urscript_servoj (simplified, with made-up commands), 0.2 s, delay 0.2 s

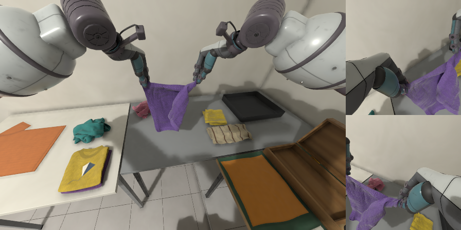R joints 105 65 -58 124 71 -75 61, 668 -211 1196, 8 28 -96, 100 3 9, 0, tips 22 49 153, 33 65 155, 7 65 154. L joints 112 42 -66 121 63 -85 68, 677 21 1196, 6 -18 -98, -98 18 -10, 0, tips 20 -48 154, 29 -63 155, 6 -61 154. Torso joints 452. Base. Head -10 42. Camera 213 -14 1415, 73 -13 -67, -17 -98 0
right: servoj([1.8372, 1.1335, -1.0122, 2.1673, 1.2447, -1.3147, 1.0606])
right: rq_move(255)
right: set_thumb([0.022, 0.049, 0.153])
right: set_index([0.033, 0.065, 0.155])
right: set_middle([0.007, 0.065, 0.154])
left: servoj([1.9625, 0.7247, -1.1540, 2.1057, 1.0987, -1.4789, 1.1793])
left: rq_move(255)
left: set_thumb([0.020, -0.048, 0.154])
left: set_index([0.029, -0.063, 0.155])
left: set_middle([0.006, -0.061, 0.154])
set_torso([0.452])
set_base([0.000, 0.000, 0.0000])
set_head([-0.1747, 0.7345])

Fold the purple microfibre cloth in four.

right: rq_move(190)
right: set_thumb([0.021, 0.028, 0.154])
right: set_index([0.030, 0.083, 0.155])
right: set_middle([0.006, 0.087, 0.154])
left: rq_move(254)
left: set_thumb([0.025, -0.085, 0.137])
left: set_index([0.028, -0.038, 0.143])
left: set_middle([0.007, -0.051, 0.148])
set_head([-0.1757, 0.7346])
